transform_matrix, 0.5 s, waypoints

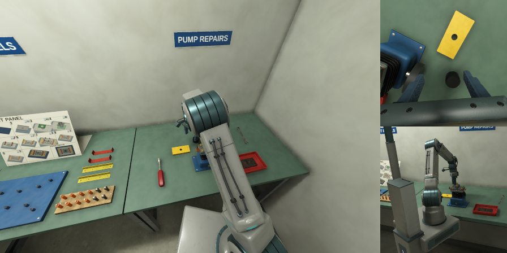R 547 263 131, -1 -5 -100, 59 81 -5, 76. Base. Head 11 43. Camera 5 166 724, 72 14 -68, 19 -98 0
matrix: -0.809 0.587 -0.012 0.547 0.587 0.808 -0.050 0.263 -0.020 -0.047 -0.999 0.131; gripper: 0.076
base: 0.000 0.000 0.000
head: 0.189 0.751

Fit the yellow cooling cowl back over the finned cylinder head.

matrix: -0.366 0.930 -0.011 0.520 0.930 0.365 -0.049 0.314 -0.041 -0.028 -0.999 0.038
head: 0.187 0.751
